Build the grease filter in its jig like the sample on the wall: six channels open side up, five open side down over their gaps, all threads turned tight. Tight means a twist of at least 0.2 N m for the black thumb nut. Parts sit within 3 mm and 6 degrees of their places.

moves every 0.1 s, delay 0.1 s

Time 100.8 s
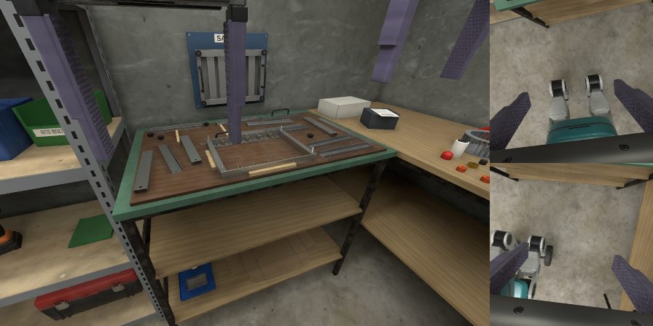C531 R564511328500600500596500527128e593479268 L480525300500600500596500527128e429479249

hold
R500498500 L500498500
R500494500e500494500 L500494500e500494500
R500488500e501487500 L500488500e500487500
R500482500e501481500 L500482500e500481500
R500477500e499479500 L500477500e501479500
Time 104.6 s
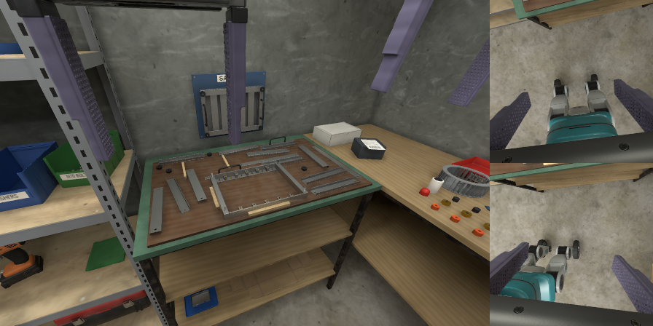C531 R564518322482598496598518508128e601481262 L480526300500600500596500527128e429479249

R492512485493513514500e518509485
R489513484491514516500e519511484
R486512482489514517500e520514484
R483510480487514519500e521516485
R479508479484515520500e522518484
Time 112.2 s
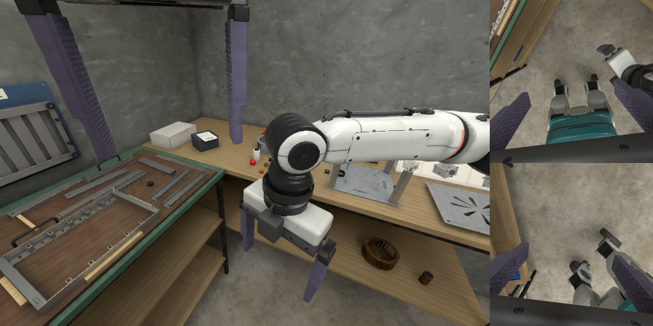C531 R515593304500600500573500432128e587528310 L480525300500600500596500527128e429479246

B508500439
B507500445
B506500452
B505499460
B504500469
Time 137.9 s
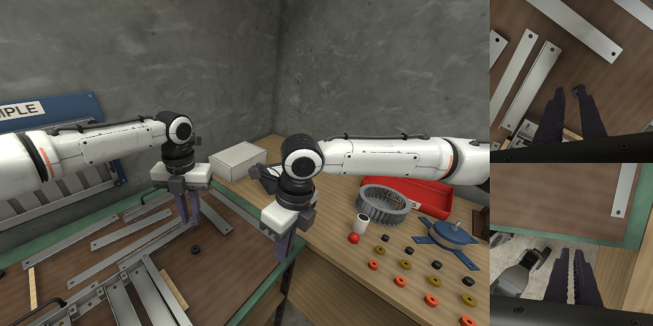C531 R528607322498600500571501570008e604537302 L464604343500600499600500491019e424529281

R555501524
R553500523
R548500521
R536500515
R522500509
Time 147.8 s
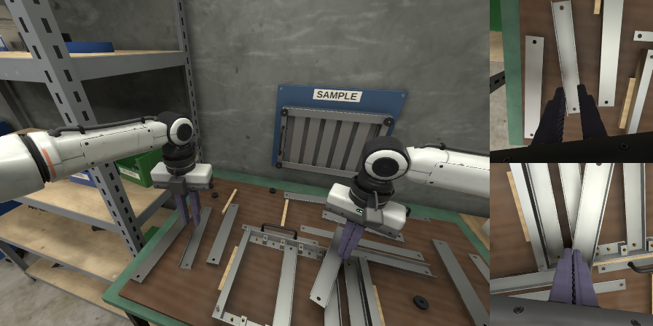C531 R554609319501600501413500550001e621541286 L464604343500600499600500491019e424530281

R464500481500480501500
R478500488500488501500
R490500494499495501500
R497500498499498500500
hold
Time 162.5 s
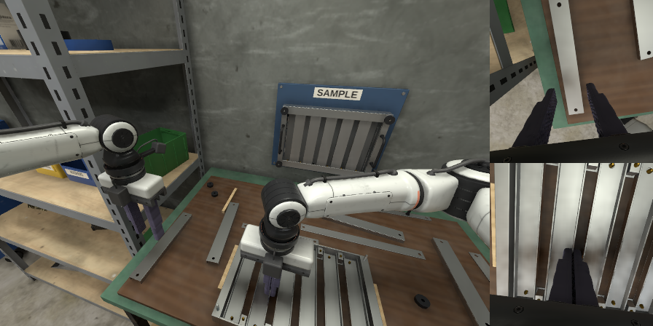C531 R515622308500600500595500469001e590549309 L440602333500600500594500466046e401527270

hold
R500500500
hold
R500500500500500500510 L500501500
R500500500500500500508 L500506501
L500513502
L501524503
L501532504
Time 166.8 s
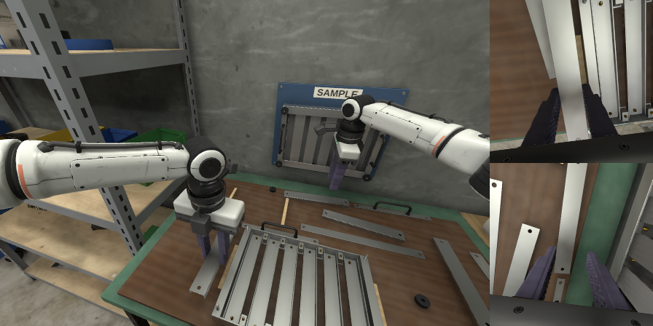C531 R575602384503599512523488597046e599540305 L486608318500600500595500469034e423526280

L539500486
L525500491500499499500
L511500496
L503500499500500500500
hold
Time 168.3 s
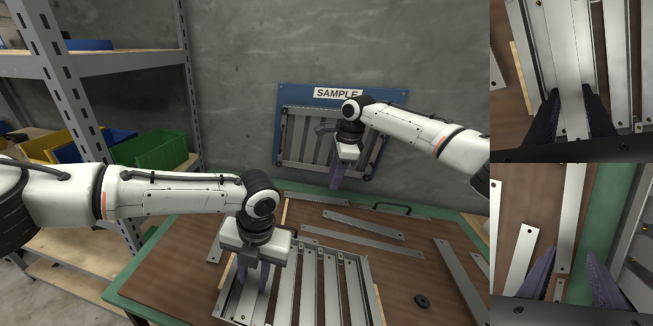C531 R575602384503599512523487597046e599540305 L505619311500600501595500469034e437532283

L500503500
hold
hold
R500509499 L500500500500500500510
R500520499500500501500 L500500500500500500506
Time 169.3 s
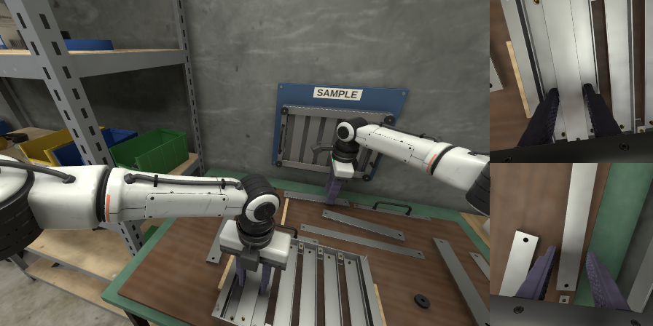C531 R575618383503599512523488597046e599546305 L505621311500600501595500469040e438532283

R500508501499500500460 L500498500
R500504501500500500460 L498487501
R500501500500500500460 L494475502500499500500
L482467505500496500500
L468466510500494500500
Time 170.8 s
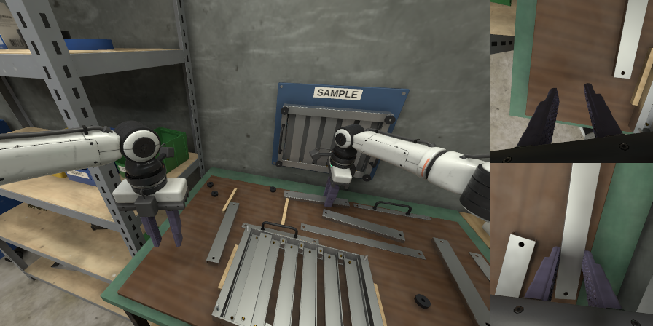C531 R575622383503599511523488597034e598548305 L453603327500600500600500503040e404525271

L500500500
hold
hold
hold
R500489500
R498477497500498500500
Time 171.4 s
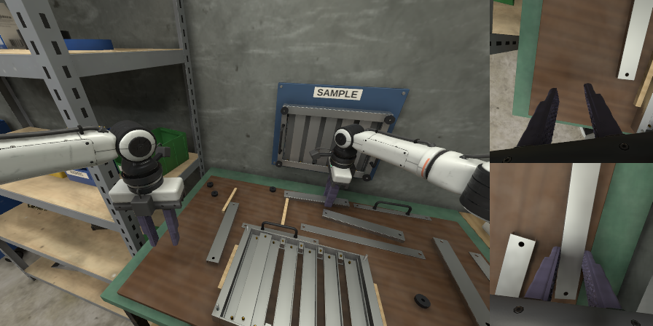C531 R575621383503599511523488597034e598547305 L452603327500600500600500504040e403525271

R492466488500492500500
R485464477500485500500
R478476465500476500500
R471491456500469501500e525495482
R468499450499467501500e521497483
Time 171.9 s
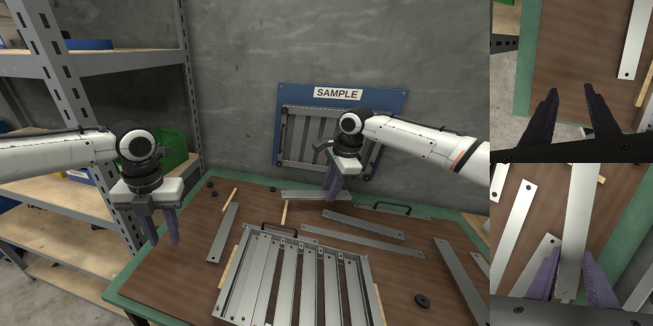C531 R566607369499599513488487598034e609542298 L452603327500600500600500504040e403525271

R467500448499466500500e516499486
R466501448499465500500e512500489
R466501448499465500500
R467501448499466500500
R467501449499466501500
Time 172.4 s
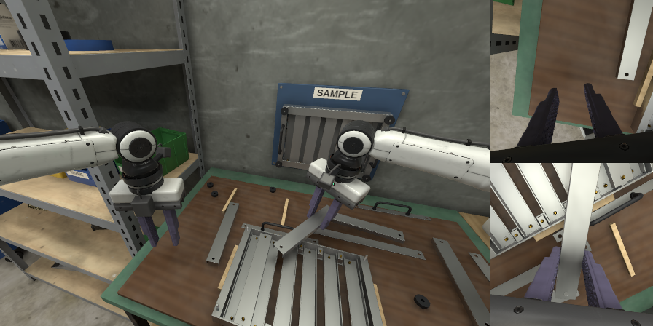C531 R549607344493599511436487576034e614542293 L452604327500600500600500504040e403525271

R469501451499467501500
R471501455499470500500
R478500466499477500500
R487500479499486501500
R494500490499493501500
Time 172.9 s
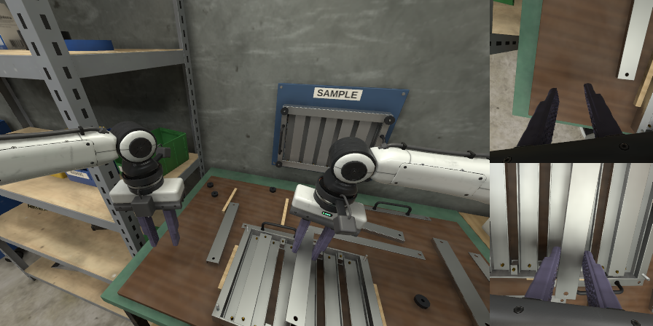C531 R535607321488599505406487532034e614543294 L452604327500600500600500504040e403525271

R498500497
hold
hold
R500509500499501500500
R499518500
R499518501e497503502
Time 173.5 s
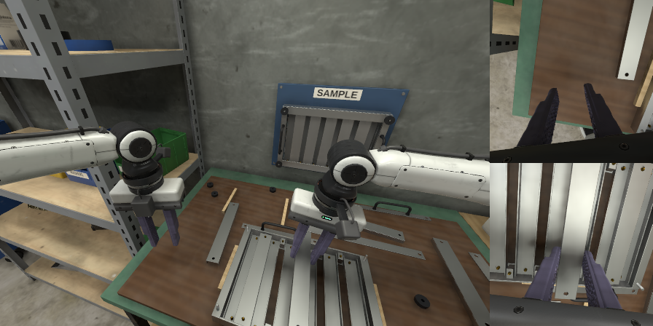C531 R534609320488599504406487531034e613544294 L452604327500600500600500504040e403525271

R500515501e498501501
R500512500500500500500
R500511499
R500509500
R500508500
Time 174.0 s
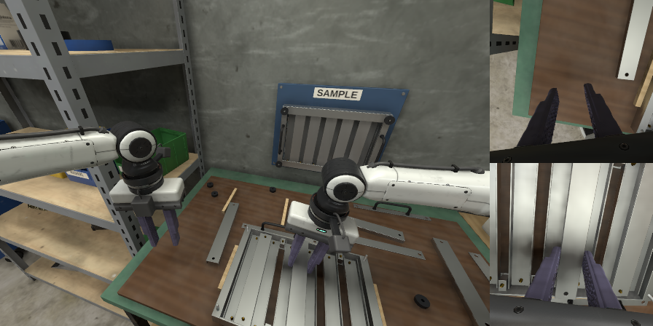C531 R534618320488599503406488531034e613546294 L452604327500600500600500504040e403525271

R500506500
R500504500
hold
hold
R500500500500500500510
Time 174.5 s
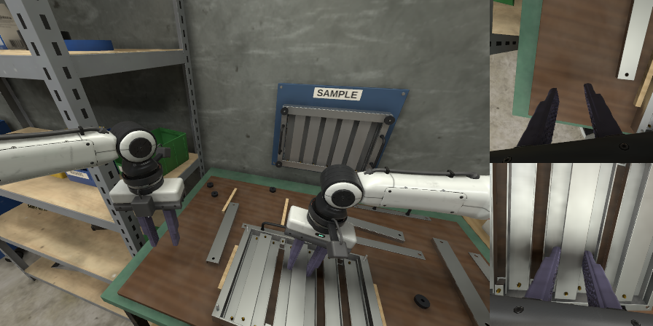C531 R534620320488599503406488531034e613547294 L452604327500600500600500504040e403525271

R500500500500500500506
hold
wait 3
R500498500
R501488500500501500500
R503476501500504499500
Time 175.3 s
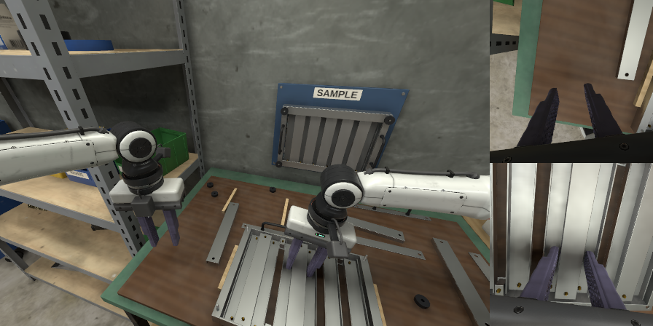C531 R534620320488599503406488531040e613547294 L452604327500600500600500504040e403525271

R508468504500513499500
R515468508500523499500
R522479511499532499500
R526492513499538499506
R528498514499541499500
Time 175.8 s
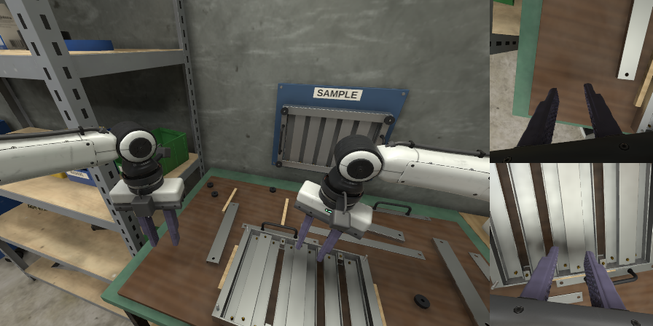C531 R540606323491599506421489560040e616542291 L452604327500600500600500504040e403525271

R528498513498542499500e508497492
R528498512498542499500e506497491
R528498513498542499500e506498492
R528499513498542499500e505500493
R527498512498542499500e504500494
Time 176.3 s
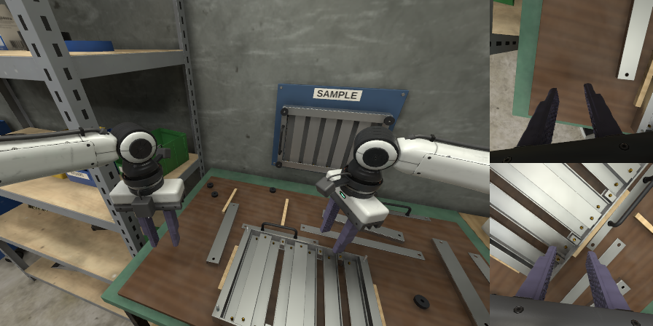C531 R556605330499600507487493599046e620542286 L452604327500600500600500504040e403525271

R527498512499542500500e504499494
R527498512499541500500
R527498512499541500500
R527499512499542501500
R527499512499542501500
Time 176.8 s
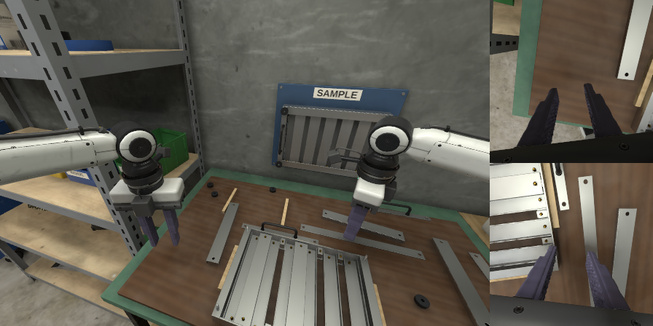C531 R571604337503600503562496578046e623541283 L452604327500600500600500504040e403525271

R526498512499541501500
R525498512499540501500
R523499511500537501500
R517499508500527501500
R511499505500517501500
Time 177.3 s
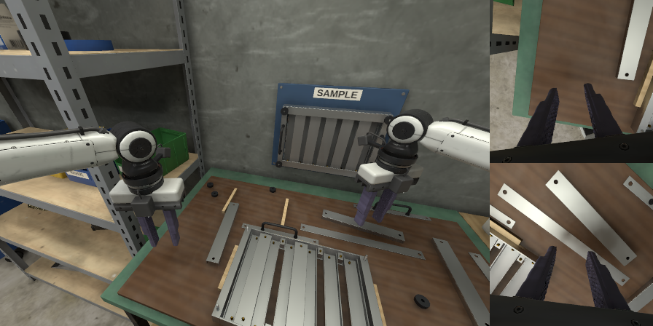C531 R586603344501600500600499508046e625542280 L452604327500600500600500504040e403525271

R505499503501508500500
hold
R500500500500500500500
hold
hold
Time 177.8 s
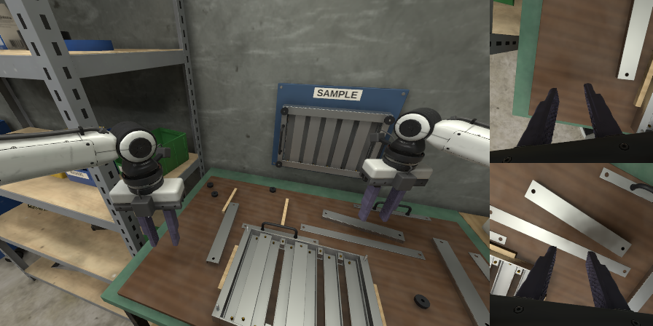C531 R588602345500600500600500497046e625542280 L452604327500600500600500504040e403525271

B500500499
B500500490
B500500475
B500500458
R502500499 L502500500 B500500445
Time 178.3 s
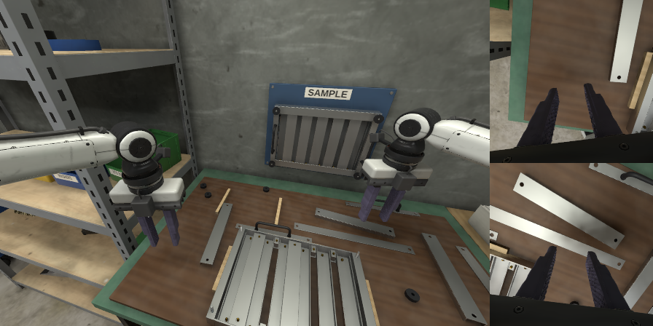C531 R588603344500600500600500497046e625542280 L452604327501600500600499504040e403525271

L502500501 B500500438
B500500436
R500500500 B500500439
B500500448
B500500461
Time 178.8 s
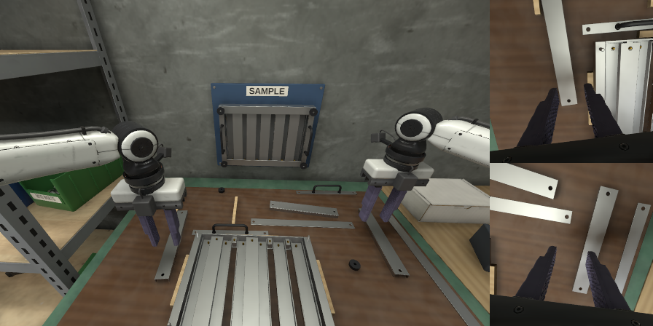C531 R588603344500600500600500497046e623542282 L452604327500600500600500504040e402525269

R499500500 L499500499 B500500478
R498500501
L498500500
hold
R500500500
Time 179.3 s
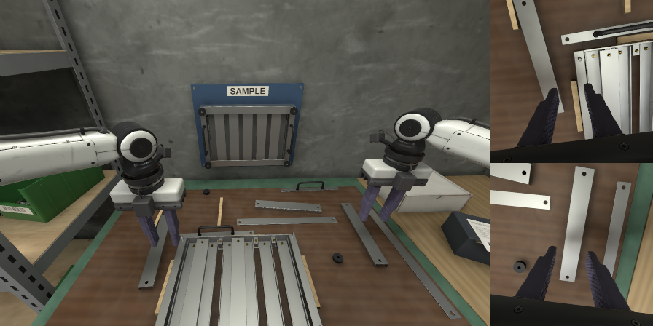C531 R588603344500600500600500497046e625542280 L452604327500600500600500504040e403525271

hold
hold
hold
R502500496
R503500493
R502500494
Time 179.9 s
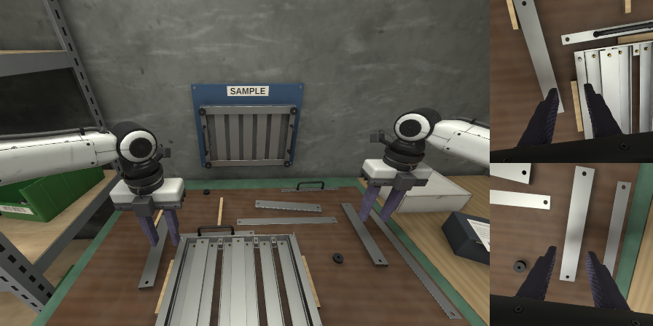C531 R588603344500600500600500497046e625542279 L452604327500600500600500504040e403525271

hold
R500501500
hold
hold
hold
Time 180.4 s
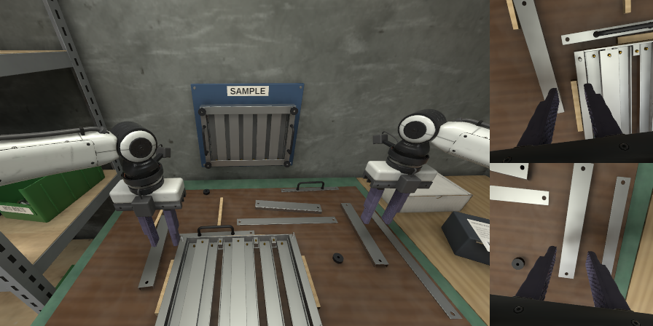C531 R588603342500600500600500497046e626542278 L452604327500600500600500504040e403525271

R500509501
R500519502
R501531503
R501538504
R500534502
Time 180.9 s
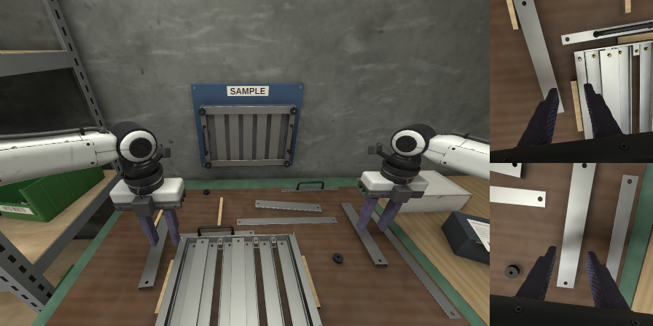C531 R589613343500600500600500497046e626543278 L452604327500600500600500504040e403525271

R500524501
R500515500
R500508500
R500504500
hold
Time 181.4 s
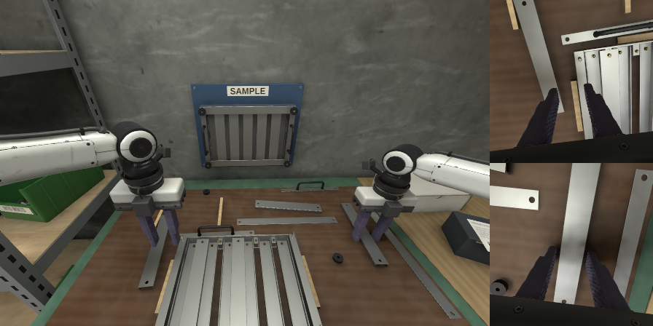C531 R588623344500600500600500497046e625546279 L452604327500600500600500504040e403525271

hold
R500499500500500500460
R500499500500500500460
R500500500500500500460
R500500500
R500500500500500500460
R500500500500500500490
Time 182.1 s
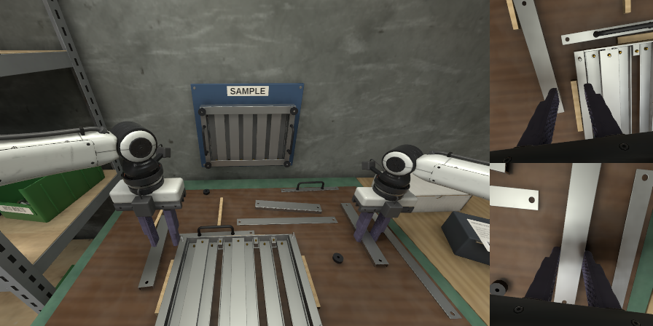C531 R589623344500600500600500497033e625546279 L452604327500600500600500504040e403525271

R500500500500500500490
R500500500500500500490
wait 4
R499488500
R497476498
R487467493
R476465487
R462476479500499500500
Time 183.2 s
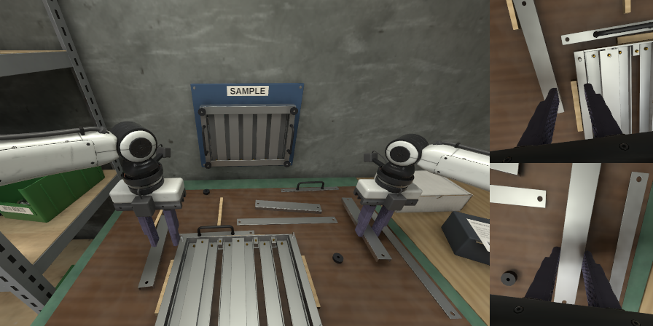C531 R584612342500600500600500497033e625544279 L452604327500600500600500504040e403525271

R452491473
R448499471e491498515
R447501471499499501500e487499518
R446500471499498501500e483499523
R446500470
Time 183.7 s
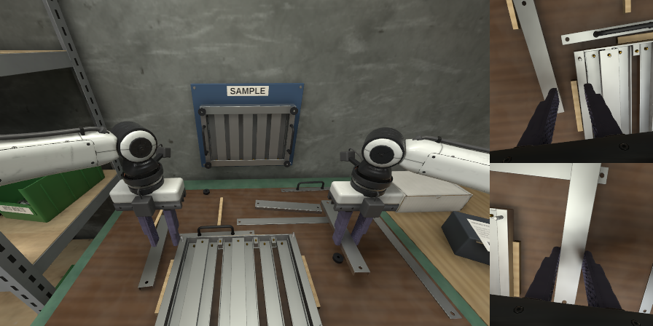C531 R558608327500600500600500499033e619543287 L452604327500600500600500504040e403525271

R447500471500499501500
R447500471500499501500
R449500472
R454500474499499500500
R466500481
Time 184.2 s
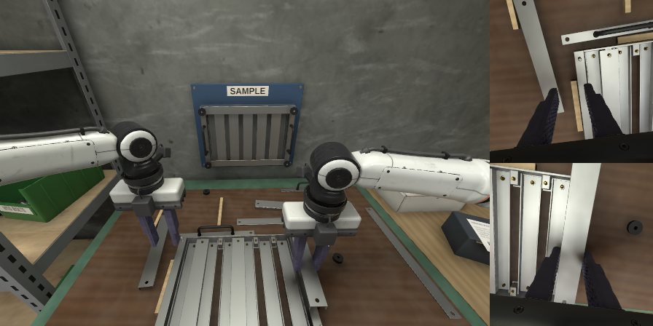C531 R529608312501600500600499501033e601545304 L452604327500600500600500504040e403525271

R479500488500499501500
R490500495e494498504
R497500499e498496501
hold
hold
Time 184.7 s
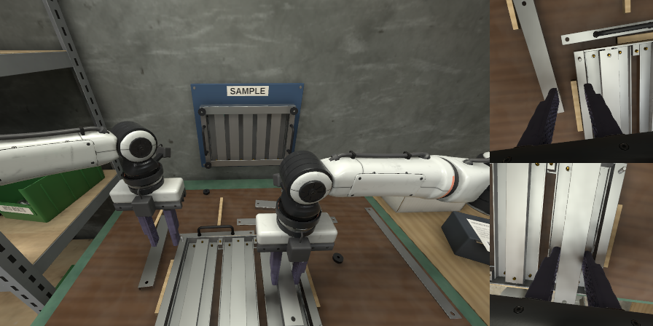C531 R521608307500600500600500502033e596544307 L452604327500600500600500504040e403525271

R501509500
R501517499500499500500
R500518499
R500514499
R500512500
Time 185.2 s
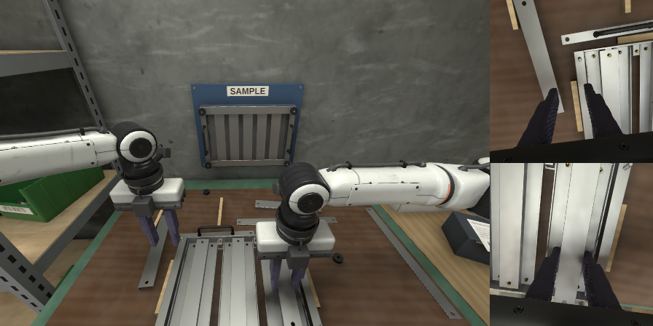C531 R521615307500600500600500503033e596548306 L452604327500600500600500504040e403525271

R500511500
R500510500
R500508500
R500506500
R500504500
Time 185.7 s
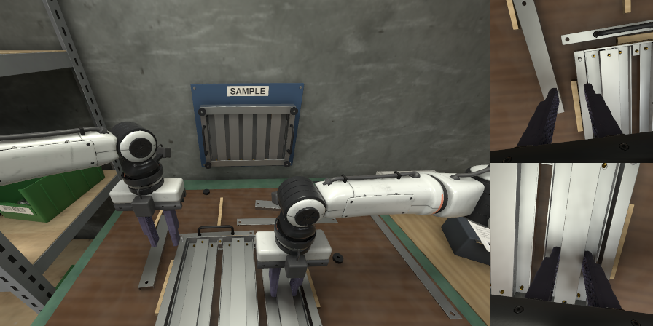C531 R521620307500600500600500503033e596550306 L452604327500600500600500504040e403525271

hold
hold
R500500500500500500510 L488499502500498500506
R500500500500500500506 L477498504500495500500
L472498505500494500500
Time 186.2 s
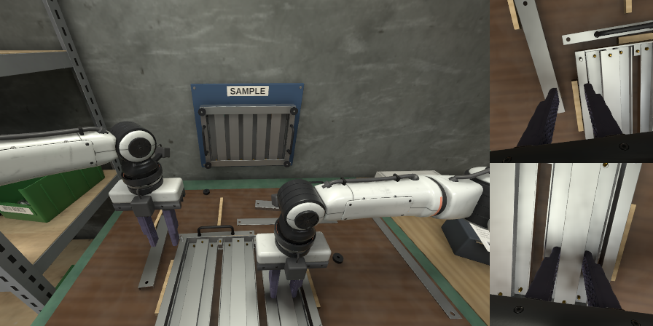C531 R521621307500600500600500503033e596551306 L450603328500600500600500505040e402525270

L474498505500495500500
L484499503
hold
hold
R500498500
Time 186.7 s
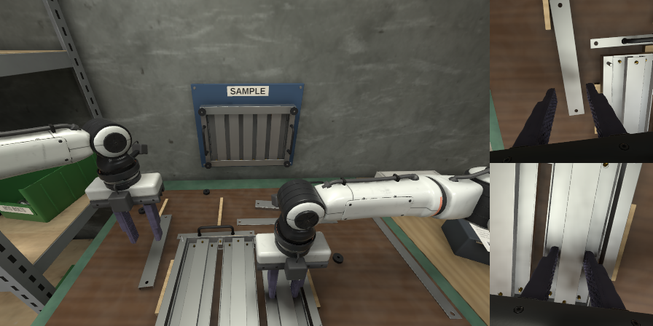C531 R521621307500600500600500503039e596551306 L440603330501600500599499512046e398526268

R500489501
R501478504500498500500
R505468513500492500500
R509465525500485500506
R514475538500477500500
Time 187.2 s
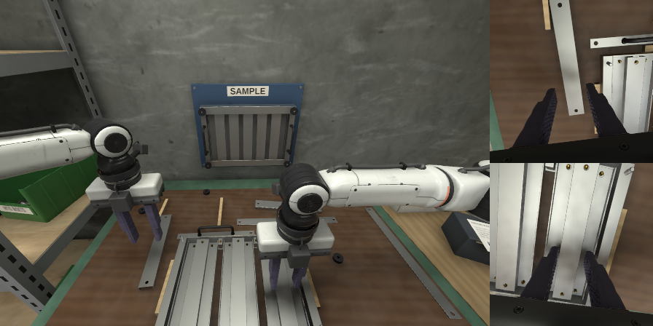C531 R522612309500600500600500508039e597547306 L440603330500600500599500512046e398526268

R518489549500471500500
R519496554500468500500e504494498
R520497555501467499500
R520497555501467499500
R519498555501466500500
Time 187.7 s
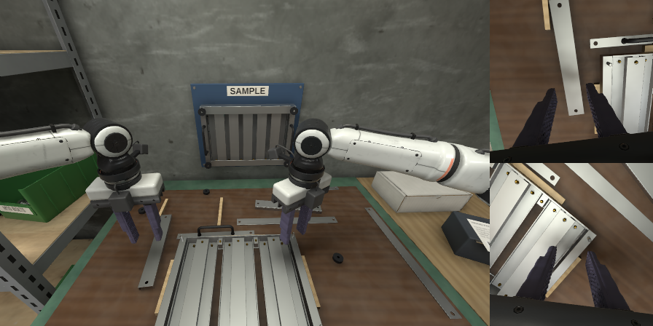C531 R532604335500600499582501558045e600542304 L440603330500600500599500512046e398526268

R520498556501466500500
R520498555501467500500
R518498553502469500500
R516498548502471499500
R512498536502478499500
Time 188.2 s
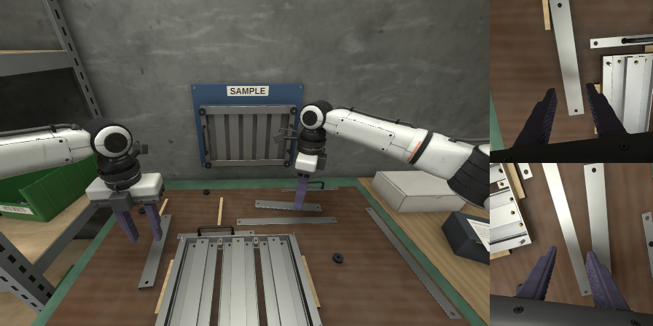C531 R543603365499600499533502594045e592542309 L440603330500600500599500512046e398526268

R507499523502487500500
R503500511502494500500
R501500504501498499500
hold
hold
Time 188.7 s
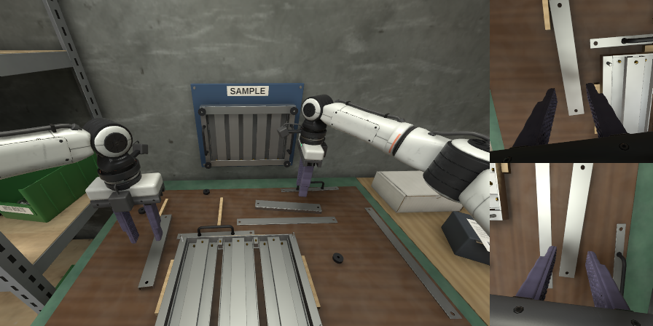C531 R546602376500600500511500599045e585542312 L440603330500600500599500512046e398526268

R499506500
R499514500
R497524500e500506500
R495532500 Le501497500
R496532500
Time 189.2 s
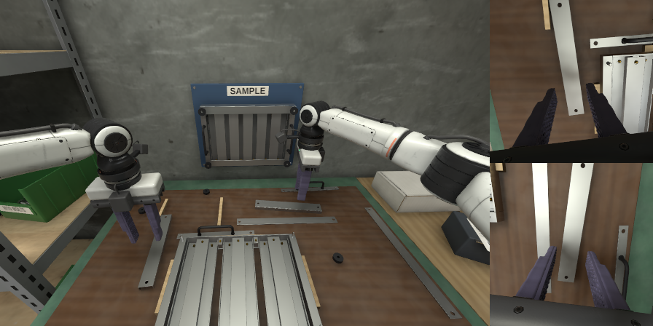C531 R546608376500600500511500599045e585543312 L440602330500600500599500512046e398526268

R497528500
R499521500501499500500
R500514501
R500509500
R500505500
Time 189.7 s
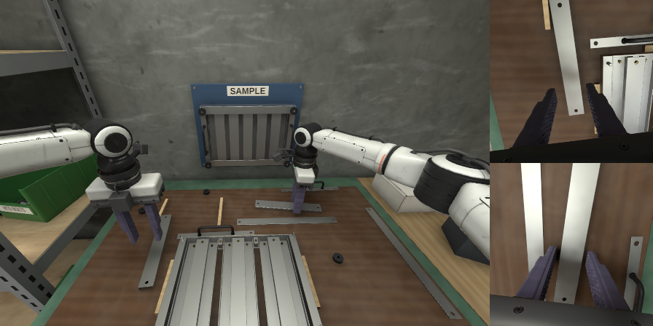C531 R544622376500600501510499600045e584549312 L440603330500600500599500512046e398525268

R500502500
hold
R500500500500500500460
R500500500500500500460
R499500500500500500460
hold
R500500500
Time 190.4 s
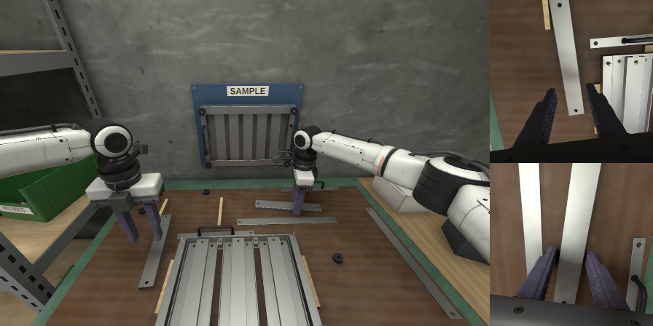C531 R544623376500600501510499600033e584549312 L440603330500600500599500512046e398525268

R500500500500500500466
hold
R500500500
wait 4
R500490500
R499478498500498500500
R494467490500492500500
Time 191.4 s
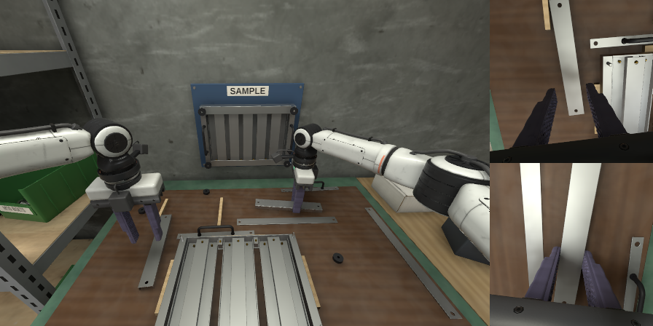C531 R544621376500600501510499600033e584549312 L440603329500600500599500512046e398525268

R488464481500484500500
R480475470499474500500
R475490460499466500500
R472497456499462500500
R471499455499461500500e505498498
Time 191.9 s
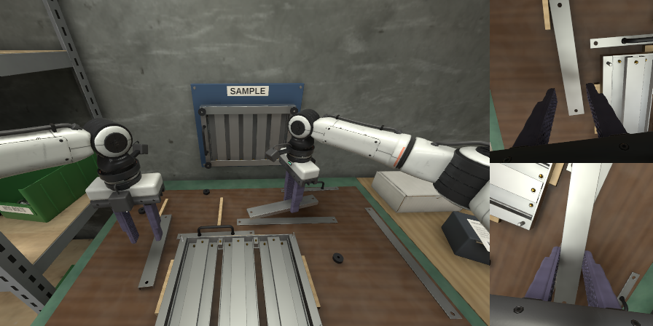C531 R533608358500600501458499591033e591544309 L440603330500600500599500512046e398525268

R470500455499460500500
R471500455499460501500
R471501454499461501500
R471501455499462500500
R472500458499463500500
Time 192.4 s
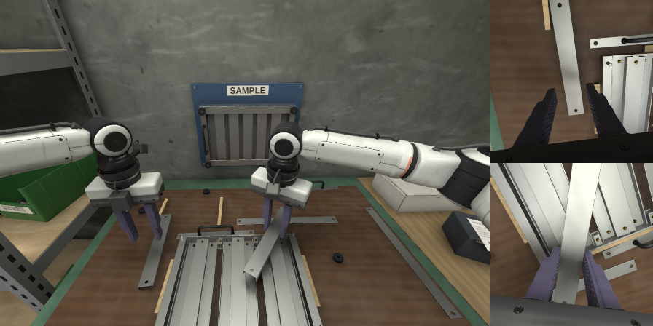C531 R517608333500600501407500537033e588544310 L440602330500600500599500512046e398525268

R475500462499466500500e484497506
R482500471499476500500
R489499483499485500500
R495500492
hold
